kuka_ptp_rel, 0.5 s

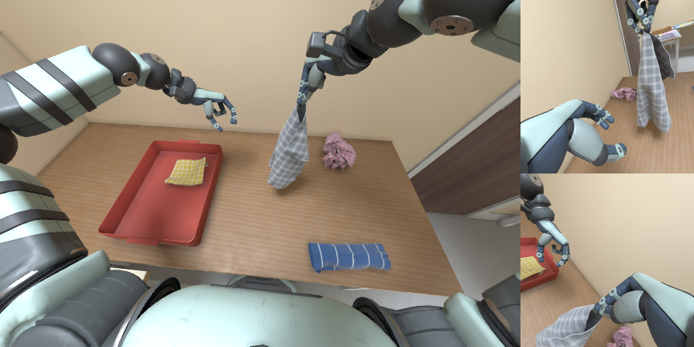R joints 155 27 61 100 50 -28 -13, 484 -53 417, -5 24 -97, 97 23 1, 0, tips 10 37 104, 18 35 103, 5 44 105, -8 37 47. L joints 130 46 58 91 34 -43 -51, 521 140 306, -28 -38 -88, -76 65 -3, 34, tips 12 -16 104, 20 -63 106, 5 -63 105, -8 -34 55. Torso joints 716. Base. Head 5 55. Camera 126 7 638, 57 5 -82, 9 -100 0

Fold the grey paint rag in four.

R: PTP_REL {A1 -0.72, A2 -2.54, A3 0.72, A4 -0.92, A5 6.74, A6 4.93, A7 11.84}
L: PTP_REL {A1 -2.75, A2 5.38, A3 7.12, A4 10.45, A5 0.58, A6 13.63, A7 16.84}
L: GRIP(34.5)
